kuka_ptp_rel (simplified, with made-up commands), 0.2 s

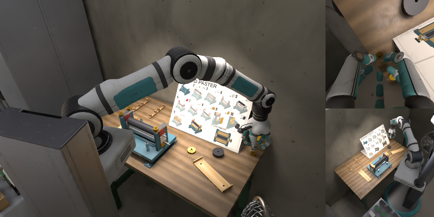R joints 51 67 61 0 53 -41, 492 -530 73, -1 1 -100, 99 -17 -1, 38, tips 0 -27 147, 25 -8 147, 15 22 146, -16 22 146, -25 -8 146. Torso joints 774. Base. Camera -377 -472 841, 76 34 -56, 35 -93 -9

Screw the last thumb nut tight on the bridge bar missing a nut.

PTP_REL {A1 0.02, A2 0.91, A3 -0.58, A4 0.00, A5 -0.32, A6 -0.02}
GRIP(38.2)
